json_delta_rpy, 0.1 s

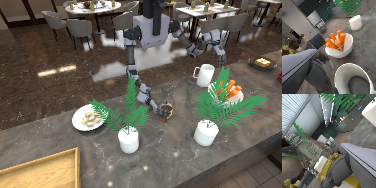R 689 -211 127, 52 85 -1, 85 -52 0, 83, tips 15 -1 125, 25 101 126, 5 92 125, -15 93 122, -39 98 105. L 492 368 233, 0 0 -100, -100 0 0, 96, tips 15 12 123, 26 -105 124, 5 -106 125, -16 -106 122, -40 -102 103. Base. Camera 1257 -662 883, -69 30 -66, 42 91 -2

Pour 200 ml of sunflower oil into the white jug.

{"right": {"position": {"x": 0.3, "y": -0.3, "z": 10.2}, "grip": 0.70, "index": {"index_x": 0.6, "index_y": 1.4, "index_z": -0.1}, "little": {"little_x": -0.5, "little_y": 1.4, "little_z": -0.9}}}
